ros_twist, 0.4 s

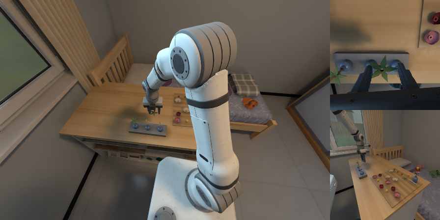R 419 308 164, 1 0 -100, 14 -99 1, 50. Base. Camera -3 163 757, 60 11 -79, 17 -98 0

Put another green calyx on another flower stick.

twist: {linear: {x: -0.047, y: 0.086, z: -0.001}, angular: {x: -0.01, y: 0.01, z: -0.19}}
gripper: {position: 0.040}
cmd_vel: {linear: {x: 0.000, y: 0.000}, angular: {z: 0.000}}
